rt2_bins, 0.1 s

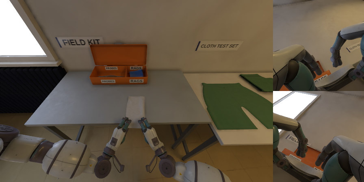R 499 -34 823, 82 40 -41, 36 19 91, 37, tips 21 28 153, 29 85 154, 6 86 154. L 500 58 825, 84 -37 -40, -37 16 -92, 37, tips 22 -29 154, 30 -85 155, 6 -86 155. Base. Head 0 45. Camera 196 0 1447, 71 0 -71, 0 -100 0

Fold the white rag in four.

0 128 128 129 127 129 128 191 128 130 128 128 128 128 128 128 128 128 128 129 128 130 128 189 128 128 127 128 129 127 128 127 127 128 128 128 128 128
